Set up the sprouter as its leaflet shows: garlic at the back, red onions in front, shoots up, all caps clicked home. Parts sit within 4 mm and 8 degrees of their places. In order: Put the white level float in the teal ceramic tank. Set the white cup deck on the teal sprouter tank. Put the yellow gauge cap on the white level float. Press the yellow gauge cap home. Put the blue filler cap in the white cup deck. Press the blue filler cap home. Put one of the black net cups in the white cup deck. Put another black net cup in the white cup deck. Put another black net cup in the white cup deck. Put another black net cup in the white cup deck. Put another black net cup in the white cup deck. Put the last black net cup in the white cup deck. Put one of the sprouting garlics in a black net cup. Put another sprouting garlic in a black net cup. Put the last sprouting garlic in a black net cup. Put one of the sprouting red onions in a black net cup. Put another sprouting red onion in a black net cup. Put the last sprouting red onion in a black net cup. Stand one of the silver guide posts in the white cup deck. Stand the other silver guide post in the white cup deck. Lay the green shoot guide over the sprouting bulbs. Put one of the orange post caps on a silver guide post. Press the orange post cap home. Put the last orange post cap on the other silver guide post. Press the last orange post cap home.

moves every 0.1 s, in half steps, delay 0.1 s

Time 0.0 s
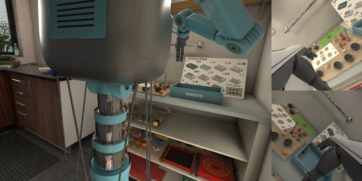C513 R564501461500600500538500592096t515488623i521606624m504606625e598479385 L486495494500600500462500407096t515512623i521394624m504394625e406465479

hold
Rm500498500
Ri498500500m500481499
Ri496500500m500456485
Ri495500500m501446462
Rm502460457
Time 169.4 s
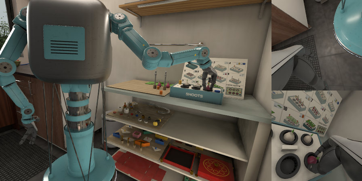C513 R614539461500600500595500530020t515523625i515573625m506543567e522501437 L332640451488583445509446417096t515512623i521394624m504394625e328519437

Ri500502500m500500506
R500492500t500499500i500499500m500500505
R500472500m500500503
R500448500m500500502
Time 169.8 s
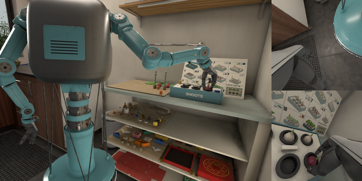C513 R614538461500600500595500530026t515518625i515576625m506543573e522501437 L332640451488583445509446417096t515512623i521394624m504394625e328519437

R500426500
R492424512t500499500i500501500
R478444540
R462472568
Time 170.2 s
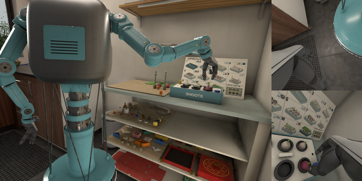C513 R613524463500600500595500530027t515518625i515576625m506543574e524497435 L332640451488583445509446417096t515512623i521394624m504394625e328519437

R451496585
R447510594
R446514596
R444514597
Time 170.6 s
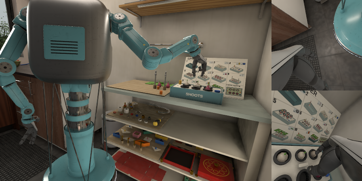C513 R602523481500600500595500530027t515517625i515576625m506543574e522501437 L332640451488583445509446417096t515512623i521394624m504394625e328519437

R444514597
R446514596
R446514596
R446514596
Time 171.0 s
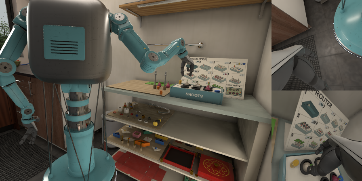C513 R591526501500600500595500530027t515517625i515576625m506543574e521506444 L332640451488583445509446417096t515512623i521394624m504394625e328519437

R446514596
R446514596
R445514594e513508550
R447518592e513506550
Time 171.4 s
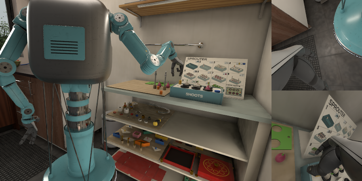C513 R579529521500600500595500530027t515517625i515576625m506543574e523509454 L332640451488583445509446417096t515512623i521394624m504394625e328519437

R454528580
R466536561500498500500
R481540533
R492536510500500500500
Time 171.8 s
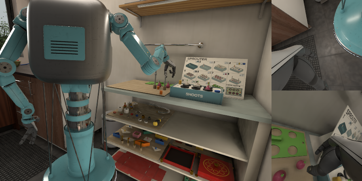C513 R571535536500600500595500530027t515517625i515576625m506543574e524511463 L332640451488583445509446417096t515512623i521394624m504394625e328519437

R498520500
hold
hold
hold
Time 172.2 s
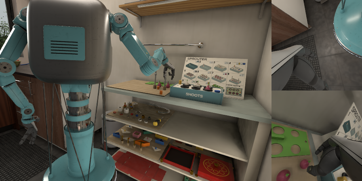C513 R570539537500600500595500530027t515517625i515576625m506543574e523512464 L332640451488583445509446417096t515512623i521394624m504394625e328519437

hold
hold
R500498500
hold
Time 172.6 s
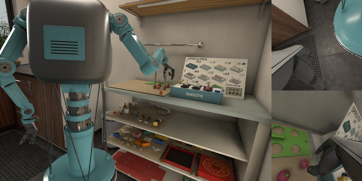C513 R570539537500600500595500530027t515517625i515576625m506543574e523512464 L332640451488583445509446417096t515512623i521394624m504394625e328519437

hold
hold
R500518502
R500538502
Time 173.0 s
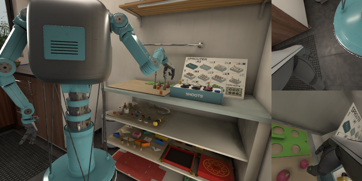C513 R570539537500600500595500530027t515517625i515576625m506543574e523512464 L332640451488583445509446417096t515512623i521394624m504394625e328519437

R500554500
R500558500t500503500i500497500
R500552500t500505499m500500499
R500538500t500502500i500498500m500501500
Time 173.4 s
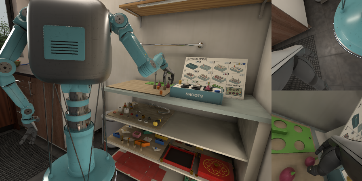C513 R570550537500600499595500530025t515519625i515575625m506543574e520514463 L332640451488583445509446417096t515512623i521394624m504394625e328519437

R500520500
Rt500499500m500500501
R500502500
Rt500503500i500498500
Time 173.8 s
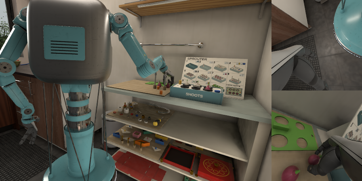C513 R570554537500600500595500530024t515520624i515574625m506544574e518516463 L332640451488583445509446417096t515512623i521394624m504394625e328519437

Rt500505500i500495500
Rt500505500
Rt500505500i500495500
Rt500504500i500495500
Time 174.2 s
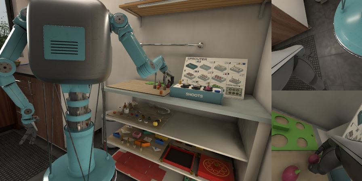C513 R570554537500600500595500530017t515524624i515570625m506543574e518516463 L332640451488583445509446417096t515512623i521394624m504394625e328519437

Rt500501500i500499500
Rt500505499i500495499m500500498
Rm500500497
Rt501507499i501493499m500500497
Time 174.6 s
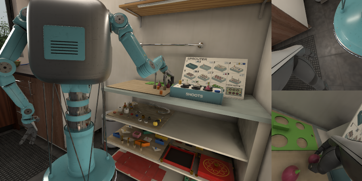C513 R570554537500600500595500530016t515526625i515569626m506543573e518516463 L332640451488583445509446417096t515512623i521394624m504394625e328519437

Rm500500497
Rt500506499m500500497
R500496500m500500497
R500494500
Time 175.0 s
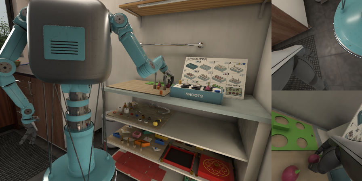C513 R570554537500600500595500530015t515526625i515568626m506544569e518516463 L332640451488583445509446417096t515512623i521394624m504394625e328519437

R500492500m500500497
R500492500
R500494500
hold
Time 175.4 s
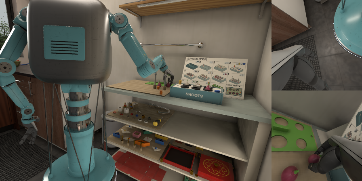C513 R570552537500600500595500530015t515526625i515568626m506544566e518515463 L332640451488583445509446417096t515512623i521394624m504394625e328519437

hold
R500478498
R501454496500498500500e517486494
R507434486500494500500
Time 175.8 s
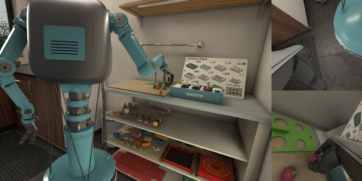C513 R570549537500600500595500530015t515526625i515568626m506544566e519515463 L332640451488583445509446417096t515512623i521394624m504394625e328519437

R512426473500490500500
R521428448500482500500
R531436428500474500500
R536448414500468500500
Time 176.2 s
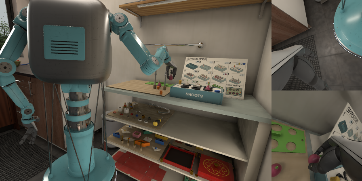C513 R574535529501600500592500540015t515526625i515568626m506544566e523510457 L332640451488583445509446417096t515512623i521394624m504394625e328519437

R539456409500466502500
R541458407500466500500
R542458405500466500500
R540460405498466500500
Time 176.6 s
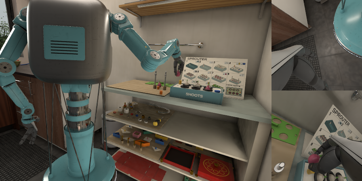C513 R582525510500600500579499561015t515526625i515568626m506544566e523504442 L332640451488583445509446417096t515512623i521394624m504394625e328519437

R540460405498464500500
R541460407500464500500
R540462405500466500500
R540468405500466500500
